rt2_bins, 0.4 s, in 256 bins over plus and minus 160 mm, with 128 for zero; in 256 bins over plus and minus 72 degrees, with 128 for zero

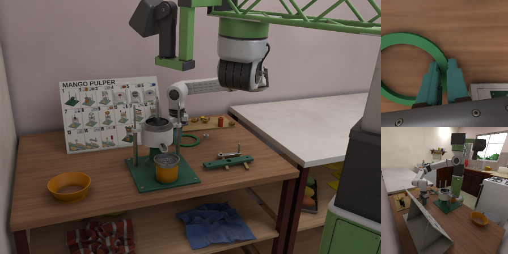R 730 -207 15, -1 0 -100, 36 93 0, 14. Base. Camera -175 910 703, 55 -74 -40, -79 -61 4

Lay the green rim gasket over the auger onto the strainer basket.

0 128 128 166 128 128 128 254 128 128 128
